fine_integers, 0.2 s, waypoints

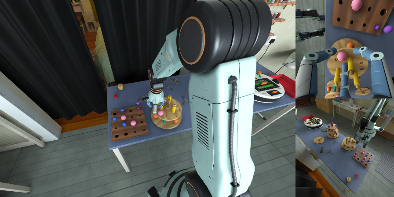R 398 -93 170, 0 0 -100, 81 -58 0, 48, tips 0 -32 146, 28 16 146, -28 16 147. Base. Camera 39 170 745, 58 -34 -74, -51 -86 0
39756,-9299,17006,27914,14360,-22,4763,0,-3178,14646,2760,1577,14625,-2770,1577,14666,0,0,0

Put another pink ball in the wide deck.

41683,-4862,14506,27851,14481,-21,4841,0,-3218,14644,2722,1576,14631,-2735,1578,14660,12,-3,0
